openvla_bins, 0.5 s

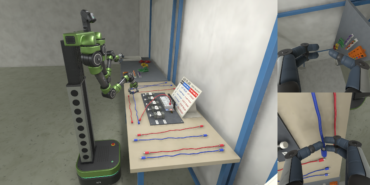R -66 15 1806, -11 85 51, -99 -6 -10, 2, tips 0 -10 129, 12 8 131, -12 10 130. L -206 -460 2112, 71 -19 68, -24 83 50, 23, tips 0 21 130, 12 -19 130, -12 -19 130. Base. Camera 804, 0 -91 -40

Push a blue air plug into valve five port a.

99 102 82 161 144 189 0 128 128 128 128 128 128 128 128 128 128 128 128 128 128 128 46 128 128 128 128 128 128 128 128 128 128 128 128
